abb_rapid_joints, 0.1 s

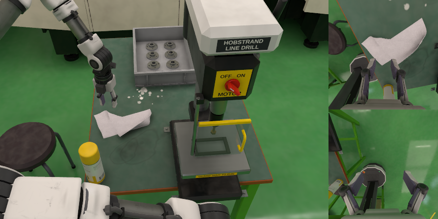R joints 128 0 66 0 -63 0, 679 -247 1047, 0 0 -100, 0 -100 0, 96. L joints 137 47 113 -71 -34 -79, 445 454 866, 0 0 -100, 94 -35 0, 40. Torso joints 663. Camera 592 -428 1732, 6 69 -72, 100 -9 0
T_ROB_R: MoveAbsJ [128.4,0.0,65.6,-0.1,-62.6,0.1], vmax, fine, tool0;
T_ROB_R: g_MoveTo 96.0;
T_ROB_L: MoveAbsJ [136.6,47.1,113.5,-71.4,-33.8,-78.8], vmax, fine, tool0;
T_ROB_L: g_MoveTo 39.5;
Set_torso [663.0];

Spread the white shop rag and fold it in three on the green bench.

T_ROB_R: MoveAbsJ [128.3,0.0,65.5,-0.1,-62.7,0.1], vmax, fine, tool0;
T_ROB_L: MoveAbsJ [133.7,47.1,114.0,-75.4,-31.4,-85.8], vmax, fine, tool0;
T_ROB_L: g_MoveTo 79.5;
